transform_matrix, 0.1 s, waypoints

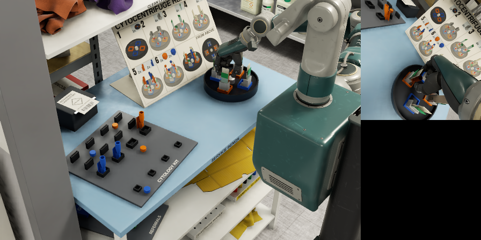R 548 -363 87, -1 2 -100, 88 47 1, 17, tips 15 24 125, 15 70 125, 7 43 71, -10 40 62, -22 39 56. Base. Camera -343 834 1113, 52 -56 -64, -74 -68 0
matrix: -0.467 0.884 -0.005 0.548 0.884 0.467 0.021 -0.363 0.021 0.005 -1.000 0.087; gripper: 0.017; thumb: 0.015 0.024 0.125; index: 0.015 0.070 0.125; middle: 0.007 0.043 0.071; ring: -0.010 0.040 0.062; little: -0.022 0.039 0.056
base: 0.000 0.000 0.000

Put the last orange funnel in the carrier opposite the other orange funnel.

matrix: -0.467 0.884 -0.005 0.548 0.884 0.467 0.021 -0.363 0.021 0.006 -1.000 0.097; thumb: 0.015 0.024 0.124; index: 0.015 0.069 0.125; middle: 0.006 0.043 0.072; ring: -0.010 0.039 0.064; little: -0.021 0.038 0.058
base: 0.000 -0.001 0.000
